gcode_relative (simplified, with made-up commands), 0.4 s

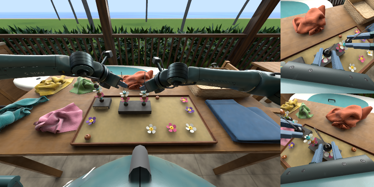R 505 -24 183, 55 48 -68, 65 -76 -1, 27. L 503 90 204, 52 -44 -73, -64 -77 1, 28. Base. Head 0 41. Camera 113 0 483, 75 0 -66, 0 -100 0

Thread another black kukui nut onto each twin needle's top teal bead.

T1 G91 G1 X-0.7 Y-0.2 Z-8.7 A0.0 B0.0 C0.0 S25.8
T2 G91 G1 X-0.6 Y-0.5 Z-31.6 A-0.8 B-0.9 C0.0 S25.6
